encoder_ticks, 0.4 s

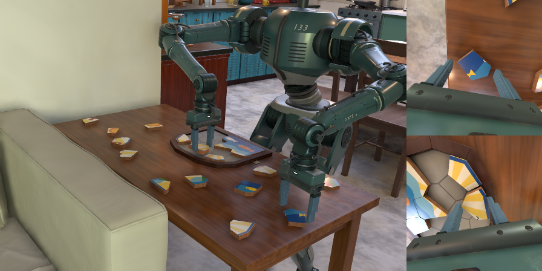R joints 87 23 -109 97 -96 71 -8, 434 -66 45, 1 0 -100, 99 -11 1, 52. L joints 81 49 -101 69 91 -71 8, 538 371 34, 1 -1 -100, -20 -98 1, 85. Torso joints 320. Base. Camera 1445 883 605, -68 -64 -35, -70 72 5
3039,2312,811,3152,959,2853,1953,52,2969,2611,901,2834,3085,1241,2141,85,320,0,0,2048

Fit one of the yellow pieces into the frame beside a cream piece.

3021,2305,803,3136,945,2839,1952,45,2952,2601,900,2818,3083,1250,2137,81,320,0,0,2048
